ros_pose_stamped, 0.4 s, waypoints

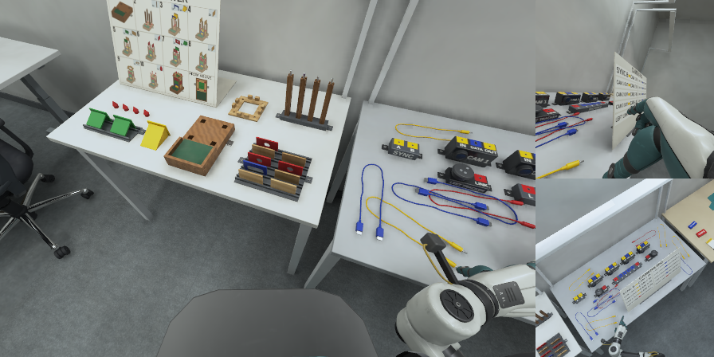R 214 -461 912, 39 -58 -71, -7 -79 60, 72, tips 15 -12 123, 15 106 124, 6 44 74, -10 40 66, -22 39 60. Base. Head -1 51. Camera 97 -2 1395, 57 -1 -82, -1 -100 0
pose: {position: {x: 0.2140, y: -0.4614, z: 0.9119}, orientation: {x: 0.925, y: 0.030, z: 0.202, w: 0.320}}
gripper: {position: 0.0719}
thumb: {thumb_x: 0.0151, thumb_y: -0.0123, thumb_z: 0.1230}
index: {index_x: 0.0153, index_y: 0.1056, index_z: 0.1237}
middle: {middle_x: 0.0064, middle_y: 0.0436, middle_z: 0.0742}
ring: {ring_x: -0.0098, ring_y: 0.0398, ring_z: 0.0662}
little: {little_x: -0.0217, little_y: 0.0393, little_z: 0.0598}
base: {forward: 0.0000, left: 0.0000, turn_left: 0.000}
head: {pan: -0.009, tilt: 0.893}

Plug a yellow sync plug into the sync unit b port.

pose: {position: {x: 0.2134, y: -0.4616, z: 0.9119}, orientation: {x: 0.925, y: 0.030, z: 0.203, w: 0.319}}
gripper: {position: 0.0714}
thumb: {thumb_x: 0.0149, thumb_y: -0.0119, thumb_z: 0.1231}
index: {index_x: 0.0156, index_y: 0.1057, index_z: 0.1242}
middle: {middle_x: 0.0064, middle_y: 0.0435, middle_z: 0.0747}
ring: {ring_x: -0.0097, ring_y: 0.0396, ring_z: 0.0663}
little: {little_x: -0.0215, little_y: 0.0393, little_z: 0.0597}
base: {forward: 0.0070, left: 0.0384, turn_left: 0.016}
